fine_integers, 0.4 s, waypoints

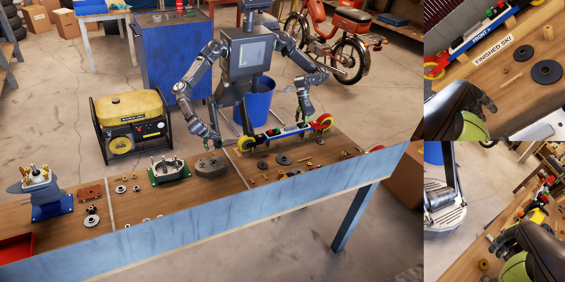R 450 -376 69, -1 1 -100, -27 96 1, 35, tips 15 21 125, 21 72 125, 4 72 125, -13 73 122, -27 74 109. L 500 125 141, -6 -7 -100, -100 -5 7, 23, tips 15 -21 125, 15 -73 126, 6 -43 74, -10 -40 66, -21 -39 59. Base. Camera 1565 -801 1089, -72 28 -64, 35 94 1
45048,-37575,6927,4333,-31066,-149,3532,1542,2149,12453,2133,7168,12534,423,7195,12548,-1260,7267,12169,-2728,7441,10904,50037,12451,14093,22094,-21038,-6,2259,1505,-2071,12456,1546,-7313,12573,641,-4348,7407,-999,-3971,6558,-2117,-3895,5931,0,0,0

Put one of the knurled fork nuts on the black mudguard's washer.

45102,-36031,1735,4329,-31074,-42,3562,1535,2082,12416,2133,7161,12585,420,7239,12553,-1263,7260,12172,-2720,7486,10900,50087,12450,14021,22096,-21029,-41,2161,1510,-2094,12463,1494,-7301,12569,640,-4350,7419,-1004,-3978,6577,-2087,-3902,5887,5,4,1
